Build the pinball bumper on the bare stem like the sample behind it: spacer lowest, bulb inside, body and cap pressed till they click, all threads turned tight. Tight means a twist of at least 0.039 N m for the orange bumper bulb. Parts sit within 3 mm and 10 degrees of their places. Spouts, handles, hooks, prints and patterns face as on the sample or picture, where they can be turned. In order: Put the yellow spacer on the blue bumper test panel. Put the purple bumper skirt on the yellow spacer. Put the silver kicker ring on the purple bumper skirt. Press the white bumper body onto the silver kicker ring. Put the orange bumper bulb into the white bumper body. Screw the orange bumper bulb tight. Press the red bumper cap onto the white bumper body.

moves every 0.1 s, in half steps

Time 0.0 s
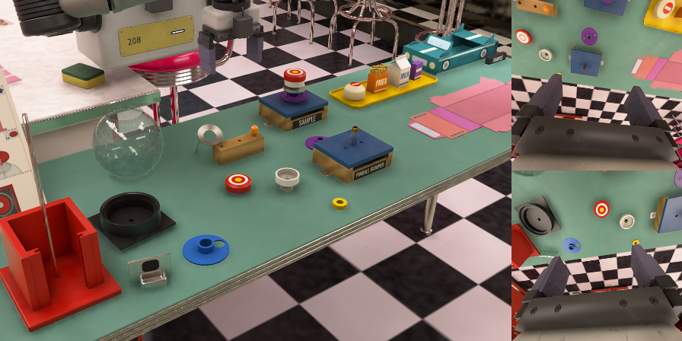C531 R489609526500600500581500559094e410577510 L547592588500600500580500560094e561560667

L500500500500500500460
R477500485 L499516485500500500460
R444500459 L499540464500500500460
R418500439 L499566439
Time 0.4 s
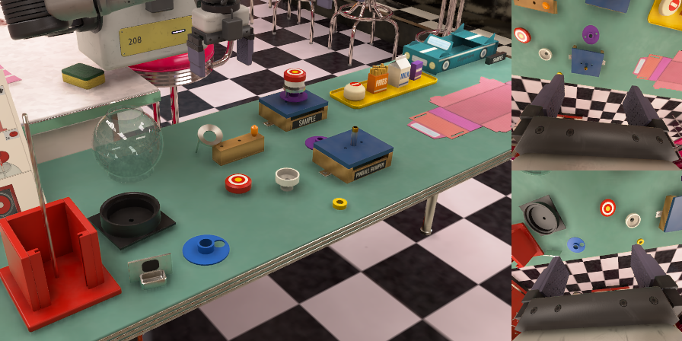C531 R482609520500600500581500559094e405578508 L547597583500600500580500560084e561561664

R409500431 L498580424500500500460
R409500433e408510487 L498586420500500500465e500518425
R413500436e410508493 L498586420e497520422
R422500444 L498586420e496526420
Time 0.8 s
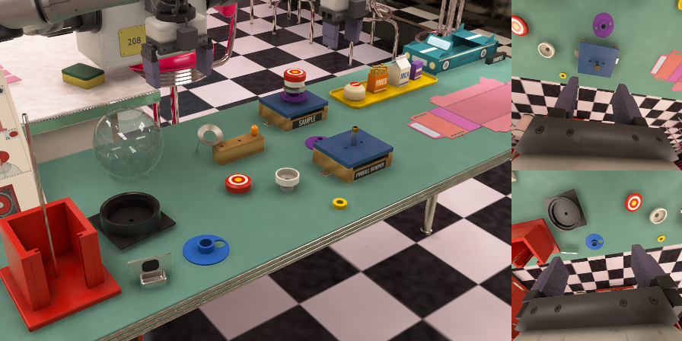C531 R466609509500600500581500559094e386580505 L546612569500600500580500560052e561565649

R438500453 L500588419e494532419
R461500470 L499588417e490536416
R483500489 L500588419e486540416
L500586419
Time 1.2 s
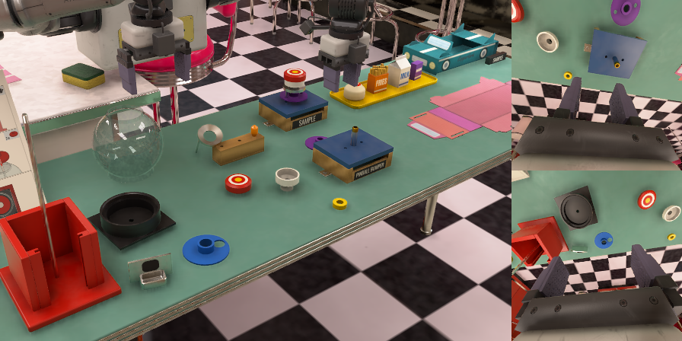C531 R457609502500600500581500559094e377582505 L546630552500600501580500560045e560572631

L500588419
L499586417
L499588417
L499588417e461564416
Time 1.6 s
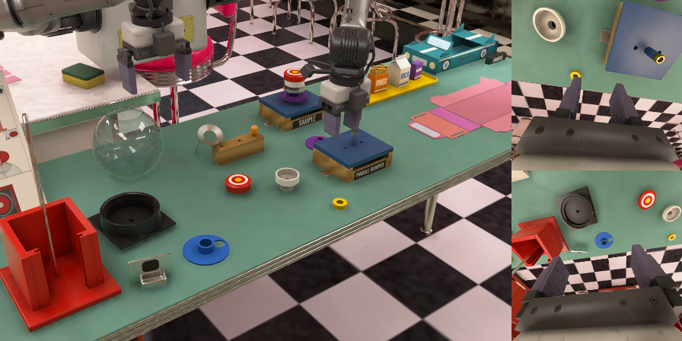C531 R457609502500600500581500559094e377582505 L546651533500600501580500560045e555584614

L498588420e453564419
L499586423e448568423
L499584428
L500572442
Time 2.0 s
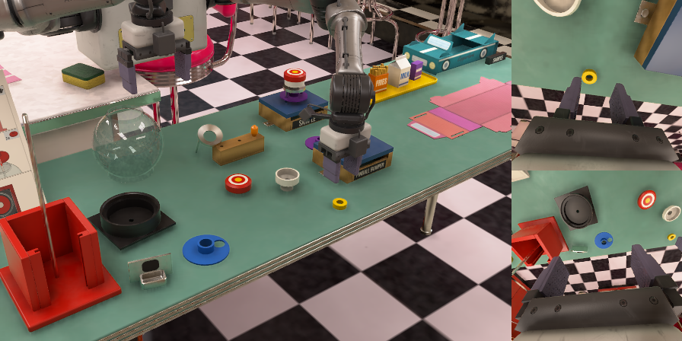C531 R457609502500600500581500559094e377581505 L546668518500600501580500560045e544599598

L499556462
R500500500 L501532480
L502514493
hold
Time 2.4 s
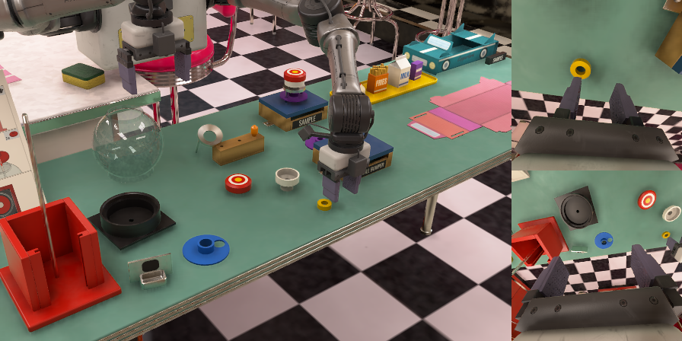C531 R457609502500600500581500559094e377582505 L546674515500600500580500560045e538606593

hold
hold
L496498500
L471494496
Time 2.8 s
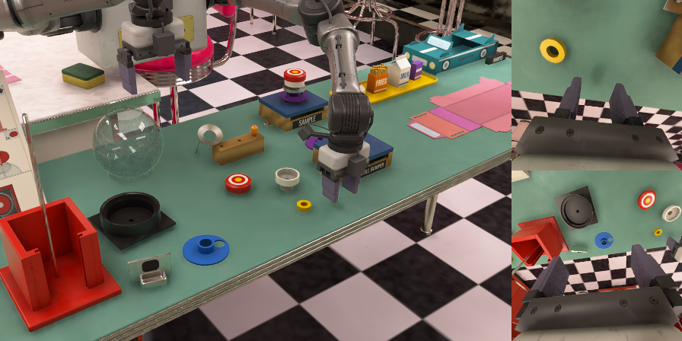C531 R457609502500600500581500559094e377582505 L545674515500600500580500560045e539606593

L444492493
L438498493
L449504495e489490493
L474504499e493494494
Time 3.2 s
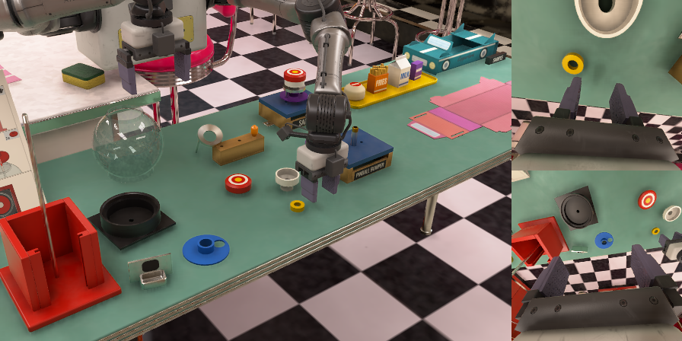C531 R456609502500600500581500559094e377582505 L534674513500600500580500559045e537604592

Re501496502 Le497494497
hold
L500500500
L496498500
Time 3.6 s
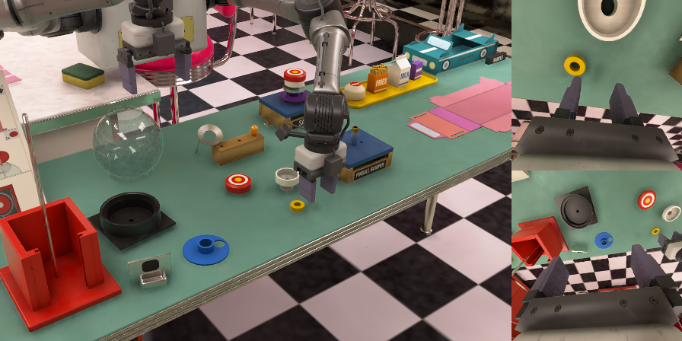C531 R457609502500600500581500559094e377581505 L534674513500600500580500560045e536603591

L475498496
L453498494
L448500492
L459504494
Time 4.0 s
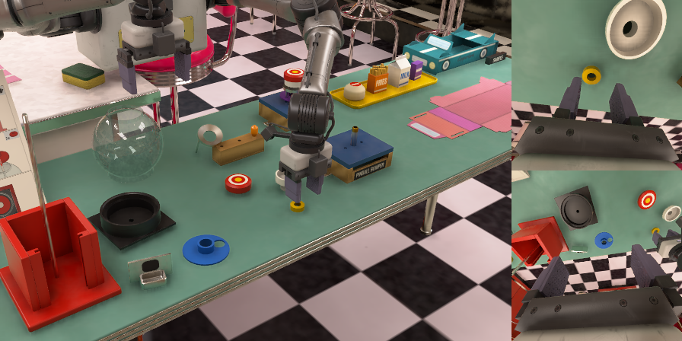C531 R457609502500600500581500559094e377581505 L525674512500600500580500560045e534603590

L480504497
hold
hold
hold
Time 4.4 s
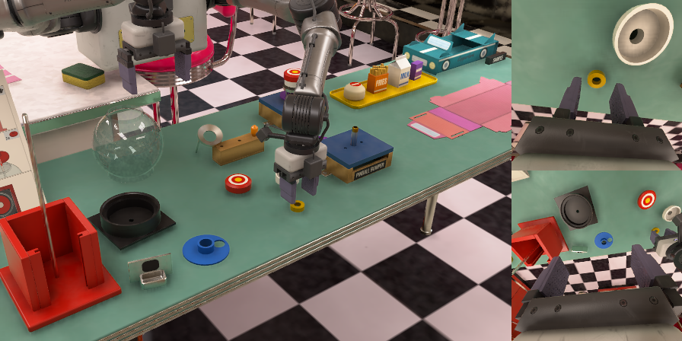C531 R457609502500600500581500559094e377581505 L524674512500600500580500560045e533603589

L498516501
L498532501
L499536503500502500500
L500528500500502500483
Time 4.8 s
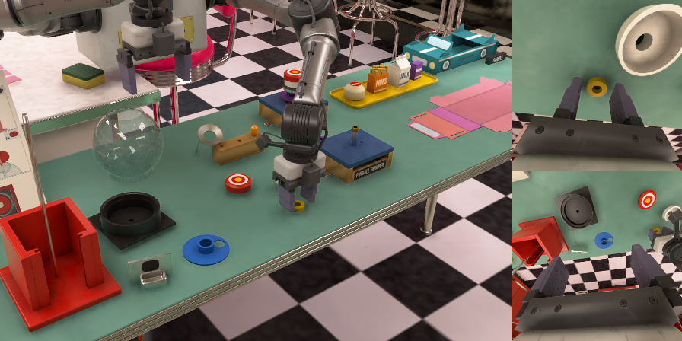C531 R457609502500600500581500559094e377581505 L523680512500600500581500559045e533606589

L502518499
L500510500
hold
hold
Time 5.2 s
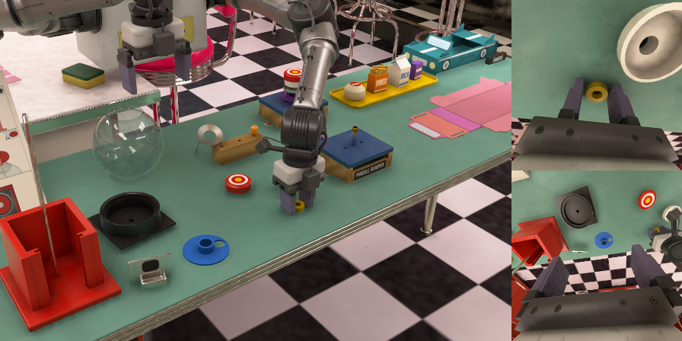C531 R457609502500600500581500559094e377581505 L523682512500600500581500559034e533608588

hold
hold
L502500499500500500497
hold
L500500500
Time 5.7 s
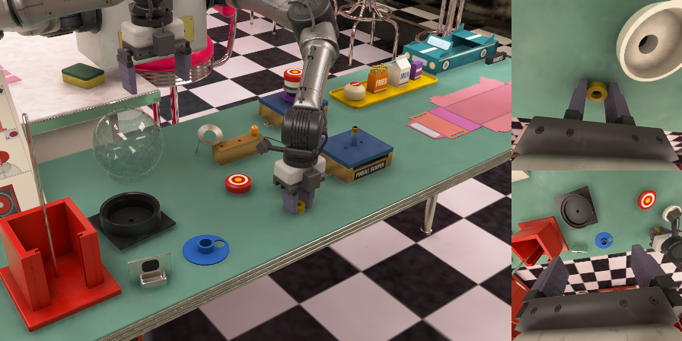C531 R457609502500600500581500559094e377581505 L524682512500600500581500559029e533608588

hold
hold
Re500498500 L500466500e503472503
L504434505e514448514
Re501506497 L524418530
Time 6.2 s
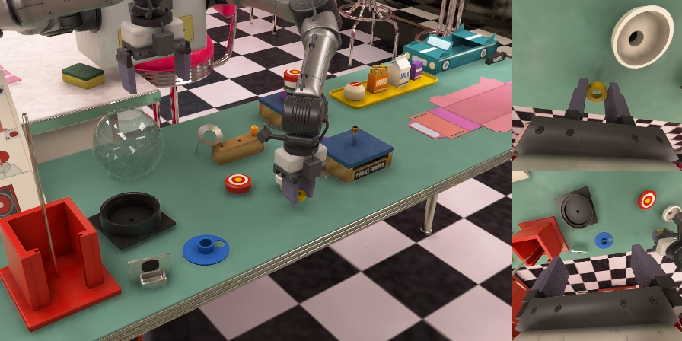C531 R457609502500600500581500559094e377581505 L524673513500600500581500559029e534603589

L545430558
L560440580
L565450589e574448584
L565458589500500500500e567452588
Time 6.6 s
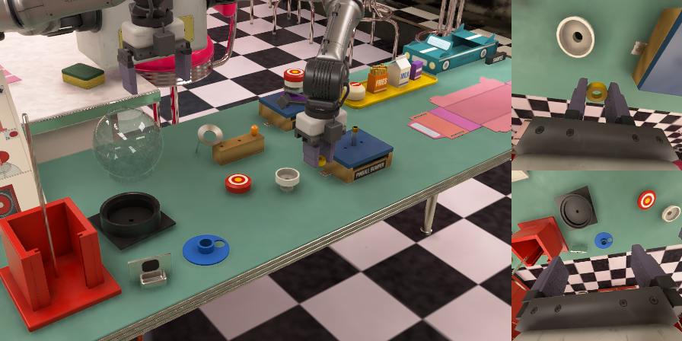C531 R457609502500600500581500559094e377582505 L536661529500600500581500559029e548591603

L566462591e562460592
L566464591e556470594
L568468592e550474595
L565476589
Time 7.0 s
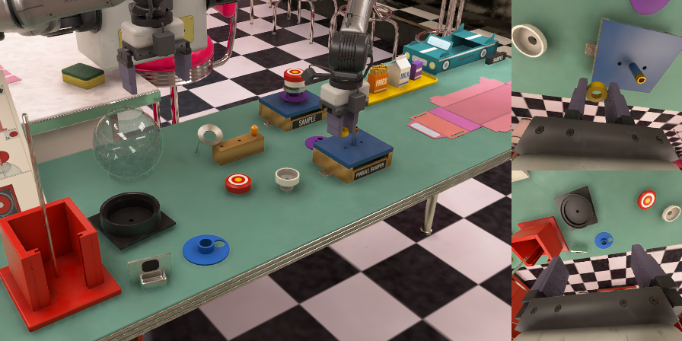C531 R457609502500600500581500559094e377582505 L549654548500600499581500559029e559584623

L560486580
L544504561
L527516537
L510516515
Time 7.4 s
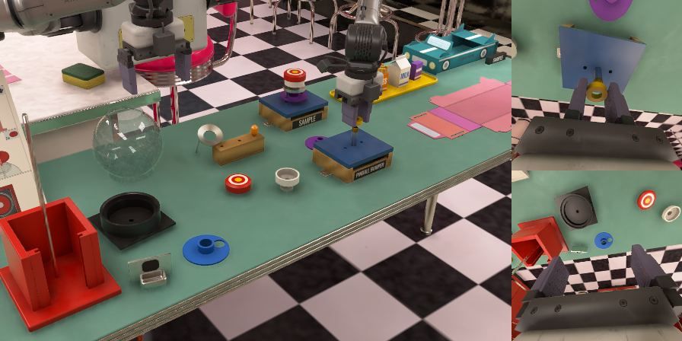C531 R457609502500600500581500559094e377582505 L557655559500600500581500559029e565584636

hold
hold
hold
L502504499
L502510499
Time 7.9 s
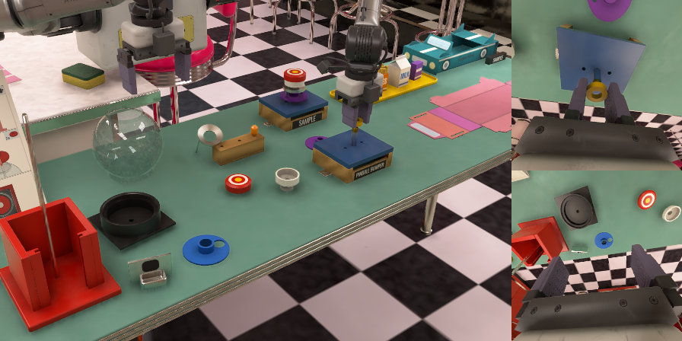C531 R457609502500600500581500559094e377582505 L558656559500600500581500559029e565585636

L500514500
L500518500
L500524500e500508494
L500532500e499510492
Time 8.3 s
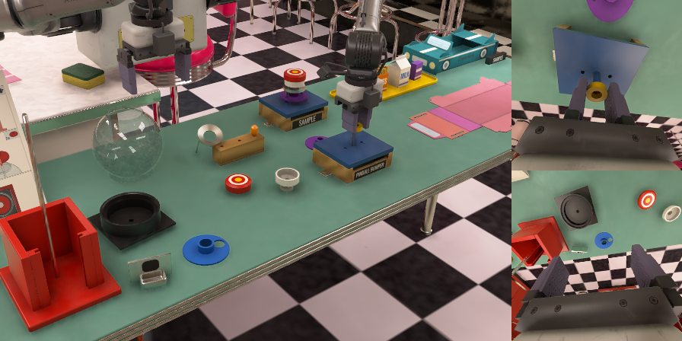C531 R457609502500600500581500559094e377582505 L558659559500600500581500559029e566587636

L500540500e500512494
L500542500
L500536500
L500526500
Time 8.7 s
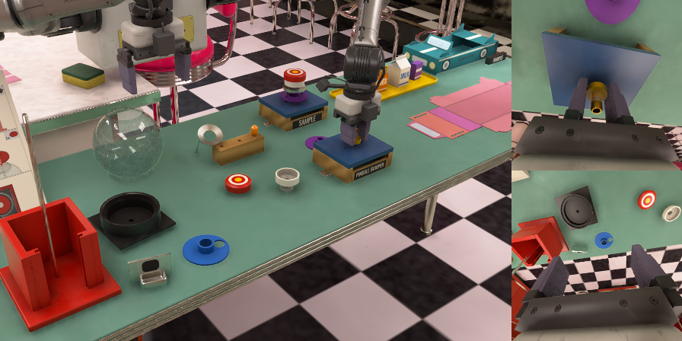C531 R457609502500600500581500559094e377582505 L558667559500600500581500559029e566590634

hold
L500504500
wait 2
L500500500500500500509
hold
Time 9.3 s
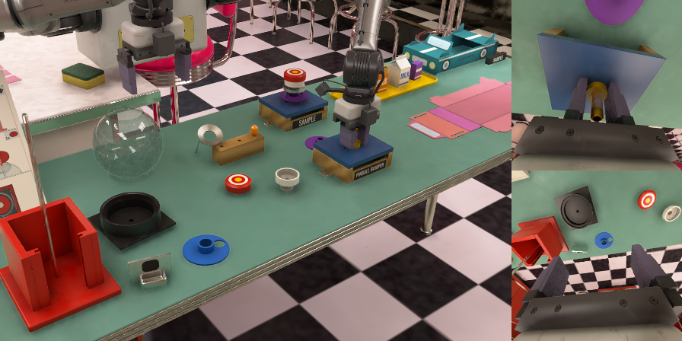C531 R457609502500600500581500559094e377582505 L558669559500600500581500559029e566591633

hold
hold
hold
hold
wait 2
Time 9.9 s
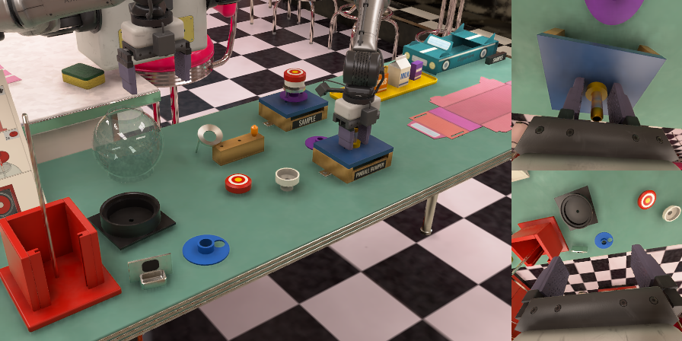C531 R457609502500600500581500559094e377582505 L558669559500600500581500559038e566591633

L500474500
L500446500
L496428506
L488434519e500464523
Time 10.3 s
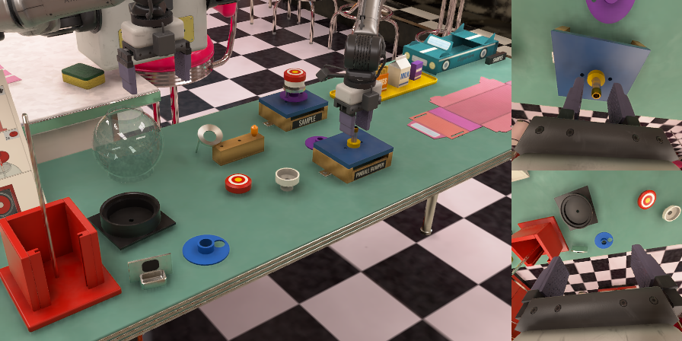C531 R457609502500600500581500559094e377582505 L557658560500600500581500559038e566587636

L469466543e505472537
L452502567e511484552
L442530579e513500553
L444540578
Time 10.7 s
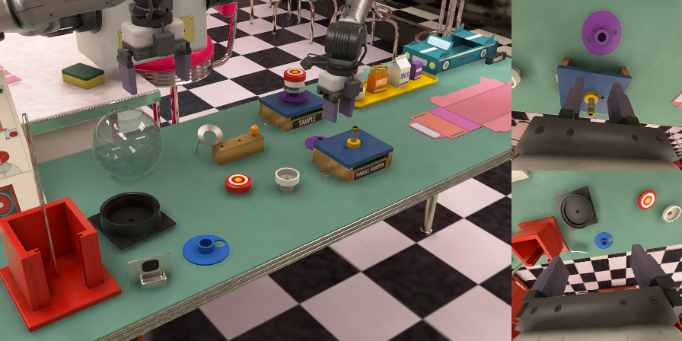C531 R457609502500600500581500559094e377582505 L547659573501600500581500559038e567583645

L455550563e516536537
L466558547e515548524
L480552527e510540509
L492540512e504524499
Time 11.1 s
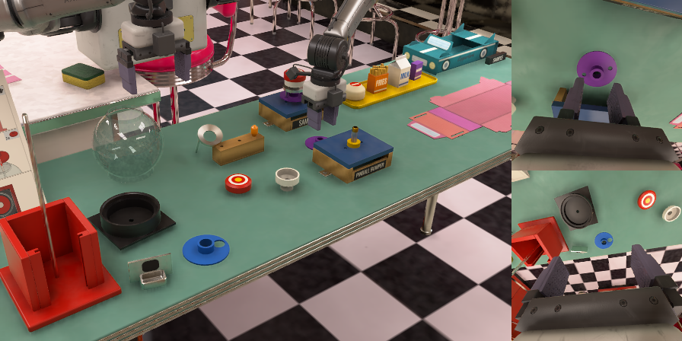C531 R457609502500600500581500559094e377582505 L541670581500600500581500559038e570590651

L499522503e500510496
hold
hold
hold
L500522500
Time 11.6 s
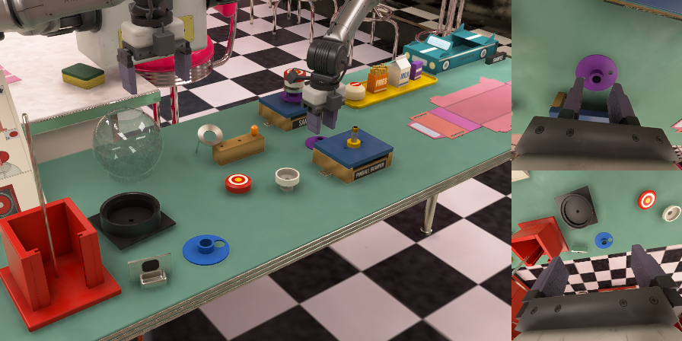C531 R457609502500600500581500559094e377582505 L541672582500600500581500559038e570592650

L500542500
L500548500
L500536500500500500484
L500522500
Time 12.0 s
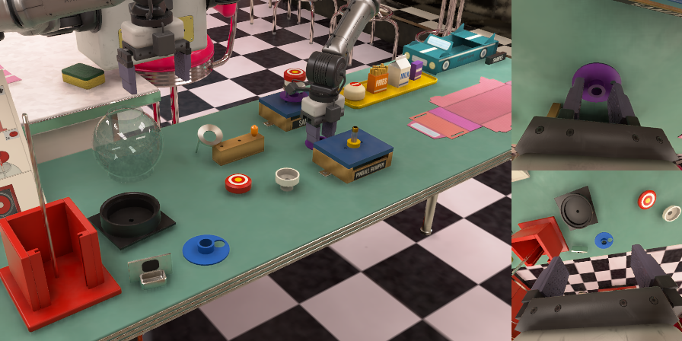C531 R457609502500600500581500559094e377582505 L541680582500600500581500559038e570596648

L500510500
hold
hold
hold
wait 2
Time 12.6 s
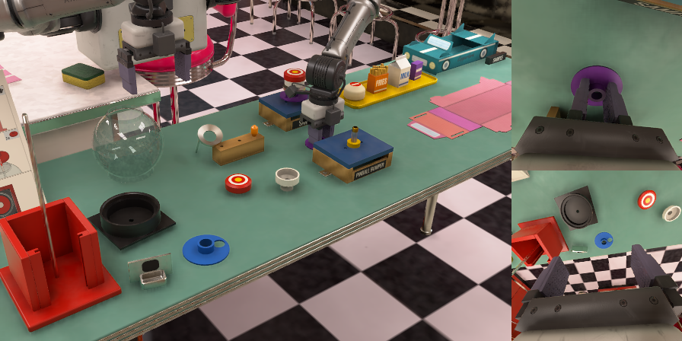C531 R457609502500600500581500559094e377582505 L541681581500600500581500559024e570597648

L500472500500504500500
L500442500500508500500e499468513
L501414497500516500500e497450520
L505404496500522500500e495450521
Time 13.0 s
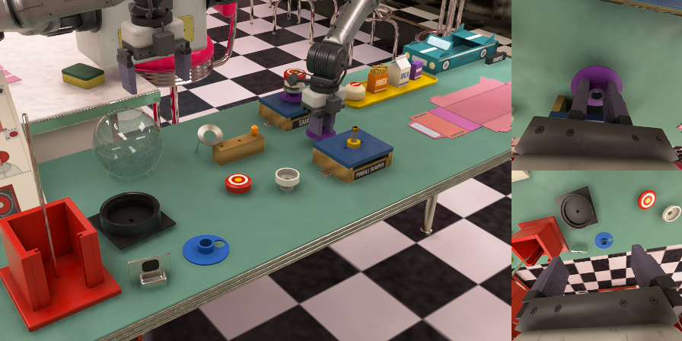C531 R457609502500600500581500559094e377582505 L541671581500600500584500554024e570591650

L515402482500526500500
L525414463500526500500
L542440440500528500500
L553466425500528500500
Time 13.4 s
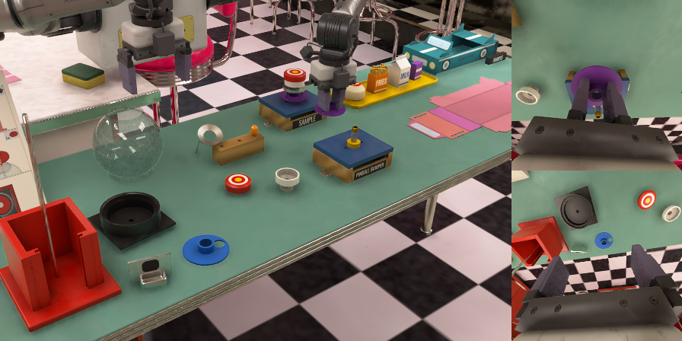C531 R457609502500600500581500559094e377582505 L546654575500600500593500537024e569584650

L556488420500526500500e487500443
L552502427500524500500e487506441
L537514446500518500500
L522518468499512498500
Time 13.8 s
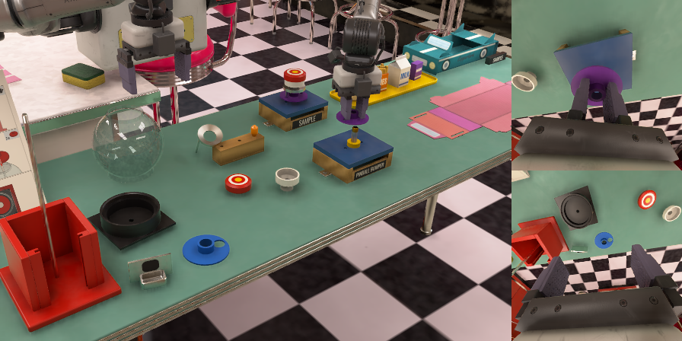C531 R457609502500600500581500559094e377582505 L556653560500600500598500521024e566586639

L510516486499506498500
hold
hold
hold
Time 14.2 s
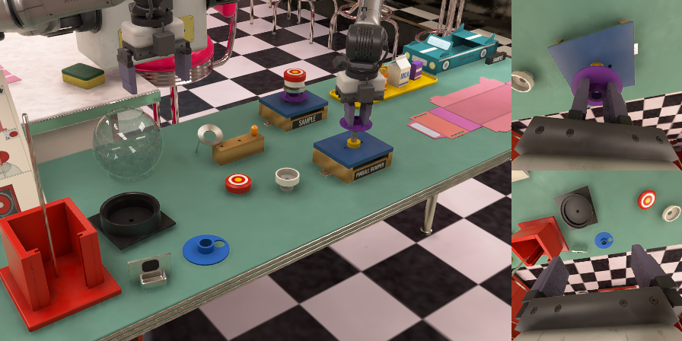C531 R457609502500600500581500559094e377582505 L558655558500600500598500518024e566587637

L501504502
L501510502
L501516502
L500518500
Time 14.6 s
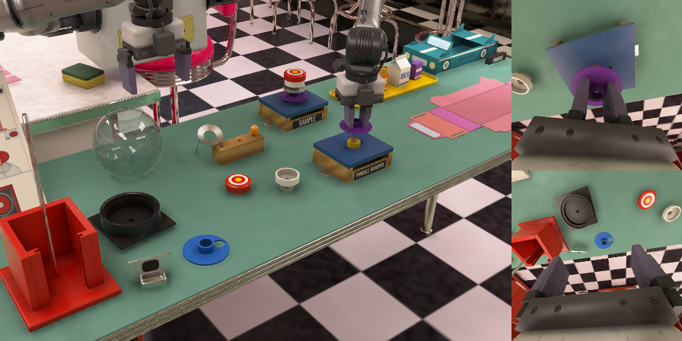C531 R457609502500600500581500559094e377582505 L558656559500600500598500519024e566588637

L500522500
L500528500
L500532500
L500530500
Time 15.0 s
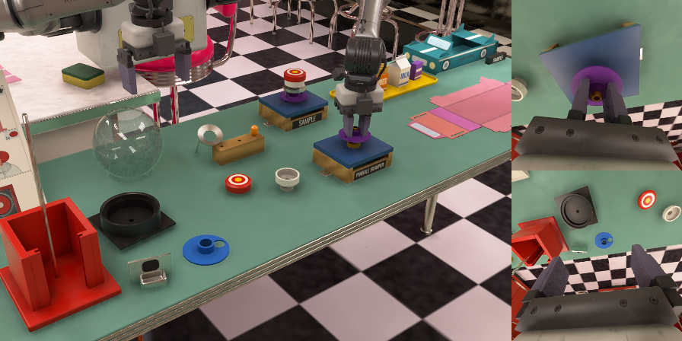C531 R457609502500600500581500559094e377582505 L558663559500600500598500519024e567591636

L500524500
L500518500
L500510500
hold
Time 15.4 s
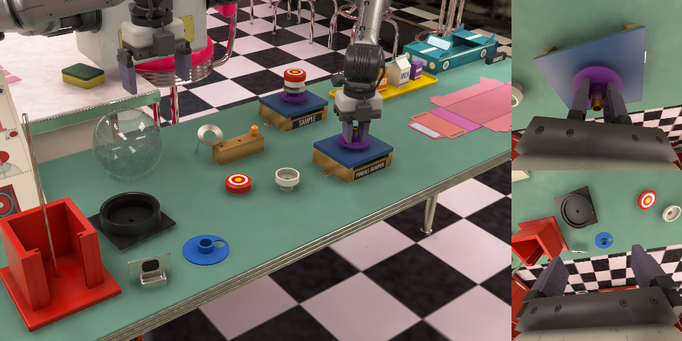C531 R457609502500600500581500559094e377582505 L558666559500600500598500519024e567593635

hold
L500500500500500500509
hold
hold
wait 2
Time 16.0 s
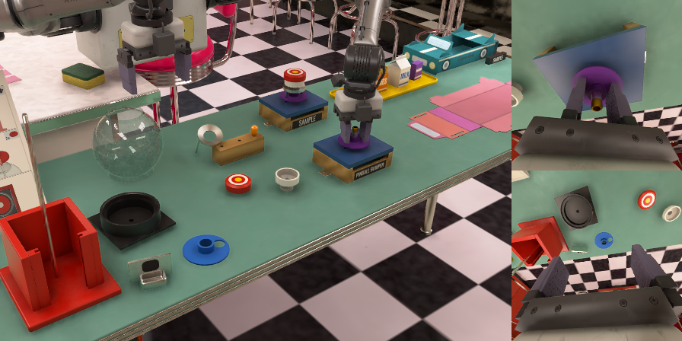C531 R457609502500600500581500559094e377582505 L558666559500600500598500519033e567593635

hold
L500468500e498476505
L496438500
L472424500500498500500
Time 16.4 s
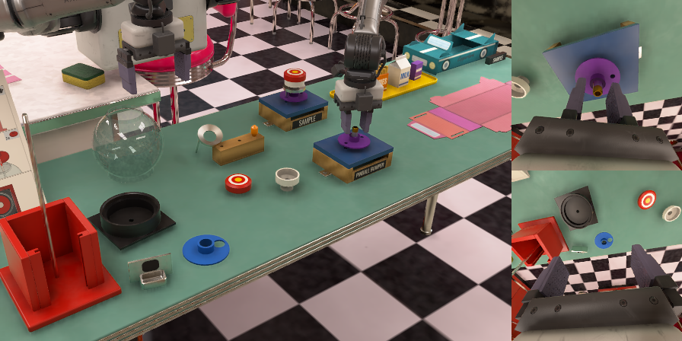C531 R457609502500600500581500559094e377582505 L557660559501600499598500519033e566589636

L442438504503494501540
L409462508503490501540
L388488509503488501540e485474478
L378502511503488501537e480478465
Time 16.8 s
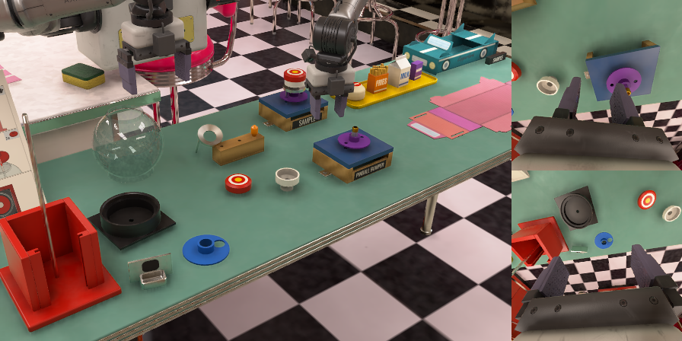C531 R457609502500600500581500559094e377582505 L538651560500600501597500526050e564583635

L380504510503488501500e478480457
L380506510503490501500e476486451
L380508510503490503500e472490446
L380510510503490503500e465490440
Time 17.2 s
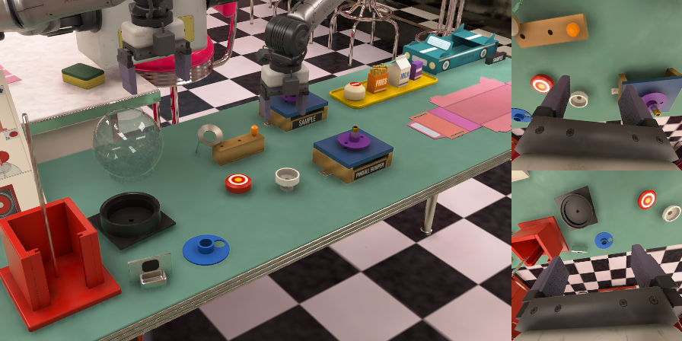C531 R457609502500600500581500559094e377582505 L513653562499600503594500533074e559579625

L380508510503490501500
L379508508503490501500
L382512510503490501500
L386514510503490501500
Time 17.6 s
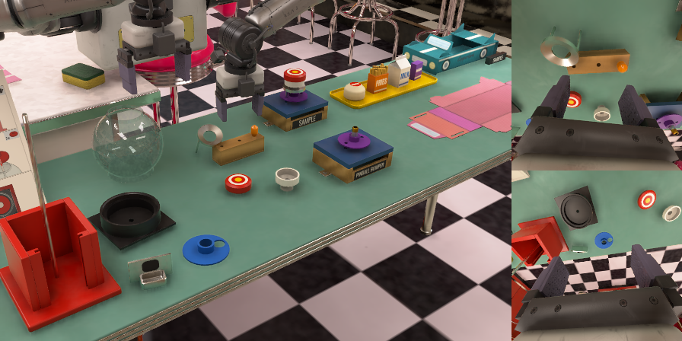C531 R457609502500600500581500559094e377582505 L489655564499600504592500540074e550578611

L396516508503490501500e444498435
L421518506501492502500e454498451
L450520504501496502500
L477514502
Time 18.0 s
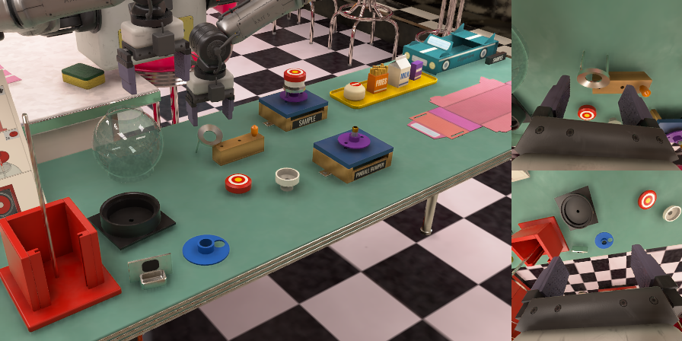C531 R457609502500600500581500559094e377582505 L474659565498600506590500544074e540578600

hold
L500500500
hold
L502502499
L502516495
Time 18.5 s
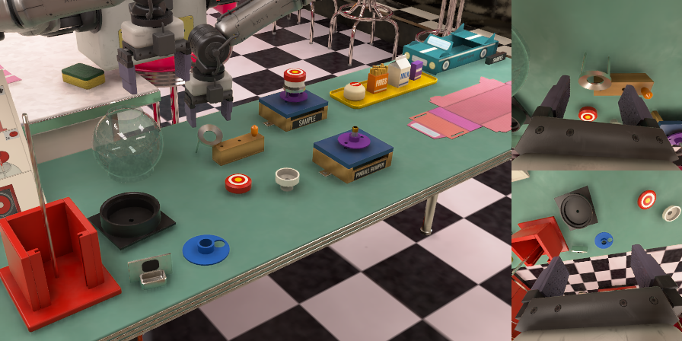C531 R457609502500600500581500559094e377582505 L474659565497600506590500544074e540579599

L504532488500498500500
L504542488
L504542492500498500500
L501536497
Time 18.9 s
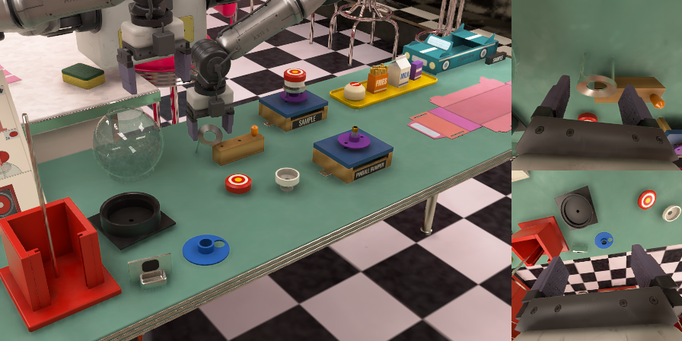C531 R457609502500600500581500559094e377582505 L475667563497600506589500545074e539584597

L502528499500500500480
L500516500
L500508500
hold
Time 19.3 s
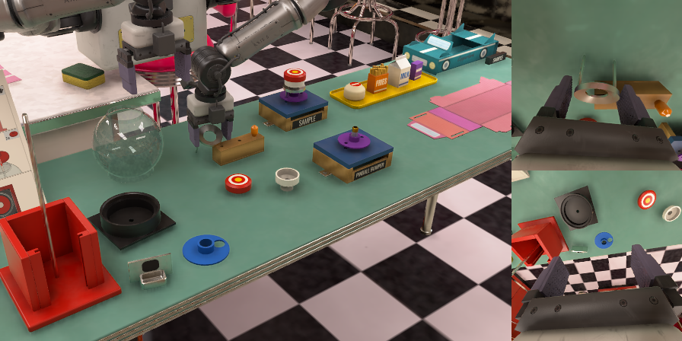C531 R457609502500600500581500559094e377582505 L475670563497600506589500545068e539587596

hold
L500500500
hold
hold
L500500500500500500495
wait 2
L500468500497498499500
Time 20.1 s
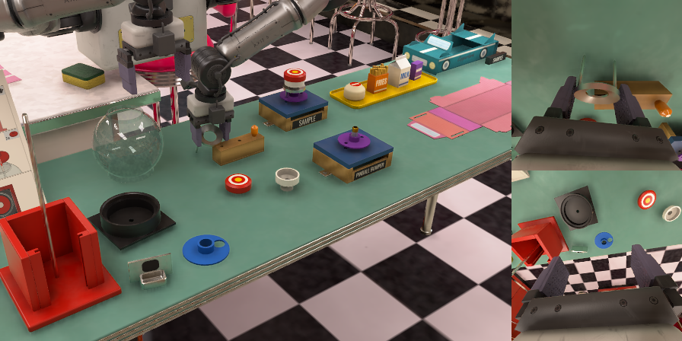C531 R457609502500600500581500559094e377582505 L475670563497600506589500545058e539587596

L504436499495498498500e502450518
L518412498492498495500e510432533
L539408496491496493500e522436547
L568424494489494493500e536448563
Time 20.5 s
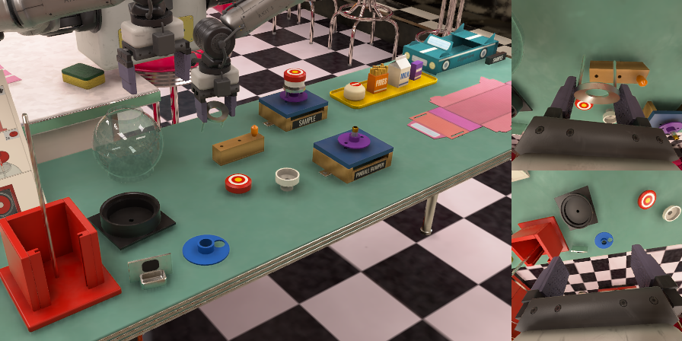C531 R457609502500600500581500559094e377582505 L480653562501600499588499547058e541575602

L595448492486494492500
L611466493486494490500
L612472493486494490500
L612478493486496490500
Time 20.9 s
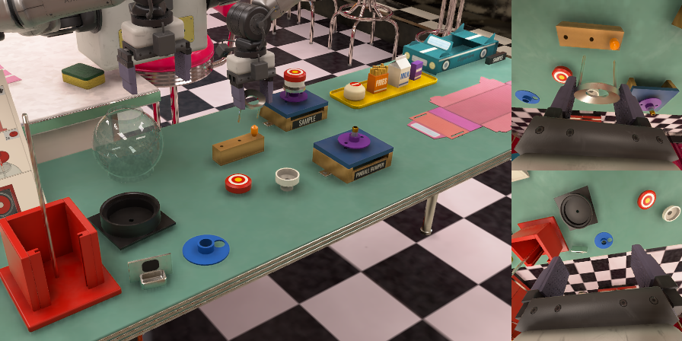C531 R457609502500600500581500559094e377582505 L502646561507599489586499551058e552570618

L614482492486496492500e542498574
L616484491486496492500e537500572
L614482492486496492500
L614484492488494492500
